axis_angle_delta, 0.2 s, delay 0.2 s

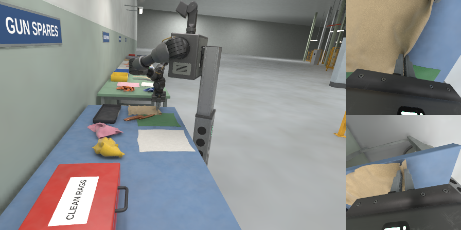R 336 -252 830, -6 11 -99, -90 -44 0, 8. L 298 -117 831, 5 -12 -99, -90 -45 0, 4. Base. Camera -291 1475 1351, 26 -91 -32, -95 -30 7

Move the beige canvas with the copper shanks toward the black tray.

right position: 0.0 0.0 0.0; rotation: -0.53 0.70 -0.48 0.1; gripper: 0.5
left position: 0.1 0.1 0.7; rotation: -0.52 0.84 -0.15 0.1; gripper: 0.6
base: 0.0 0.0 0.0
